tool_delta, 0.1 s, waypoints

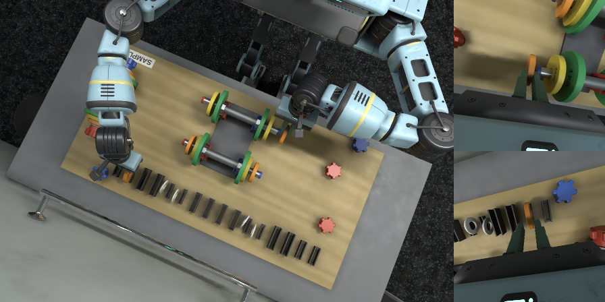R -316 1054 75, -11 96 -25, -92 0 40, 21. L 176 1049 190, -14 94 -31, -91 0 41, 11. Base. Camera 1160, -1 99 12, 100 1 0

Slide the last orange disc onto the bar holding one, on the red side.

R499501502500500500500 L501502500500500500489 B500500500
